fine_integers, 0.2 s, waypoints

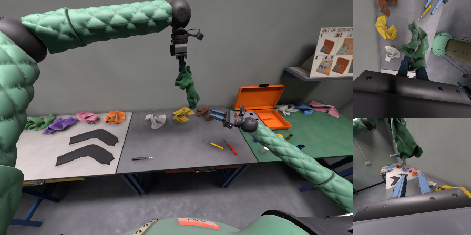R 640 -268 1109, 42 90 10, 91 -43 0, 30. L 706 -87 1343, -1 -9 -100, -100 9 0, 18. Base. Head -5 44. Camera 144 -12 1582, 71 -6 -70, -9 -100 0
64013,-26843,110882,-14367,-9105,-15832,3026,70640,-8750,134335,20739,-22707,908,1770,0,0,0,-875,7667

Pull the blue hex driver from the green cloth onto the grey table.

64081,-25752,110427,-13821,-8793,-16004,3026,70643,-8738,134346,20734,-22700,914,874,-2,-3,-4,-879,7668
